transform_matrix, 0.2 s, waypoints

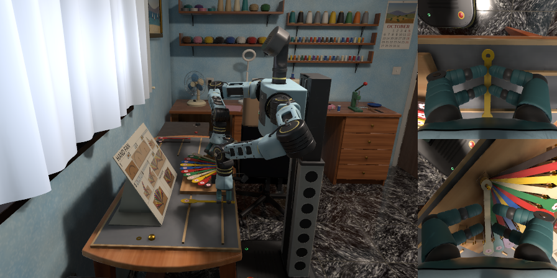R 326 -1 85, 9 11 -99, 65 75 14, 13, tips 19 -15 109, 19 15 109, -19 15 109, -19 -15 109. L 293 323 29, 0 0 -100, 0 100 0, 1, tips 19 9 108, 19 -8 108, -19 -8 108, -19 10 108. Base. Camera 320 1376 662, 3 -95 -32, -100 -3 1
right matrix: -0.757 0.647 0.090 0.326 0.653 0.750 0.107 -0.001 0.002 0.140 -0.990 0.085; gripper: 0.013; thumb: 0.019 -0.015 0.109; index: 0.019 0.015 0.109; middle: -0.019 0.015 0.109; ring: -0.019 -0.015 0.109
left matrix: -1.000 -0.001 -0.001 0.293 -0.001 1.000 0.001 0.323 0.001 0.001 -1.000 0.029; gripper: 0.001; thumb: 0.019 0.009 0.108; index: 0.019 -0.008 0.108; middle: -0.019 -0.008 0.108; ring: -0.019 0.010 0.108
base: 0.000 0.000 0.000

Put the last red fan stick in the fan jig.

right matrix: -0.754 0.651 0.090 0.349 0.657 0.746 0.107 -0.054 0.002 0.140 -0.990 0.102; thumb: 0.019 -0.014 0.109; middle: -0.019 0.015 0.108
left matrix: -0.991 0.131 0.005 0.296 0.131 0.991 0.021 0.272 -0.003 0.021 -1.000 0.063; thumb: 0.019 0.007 0.107; index: 0.019 -0.005 0.105; middle: -0.019 -0.004 0.105; ring: -0.019 0.006 0.106
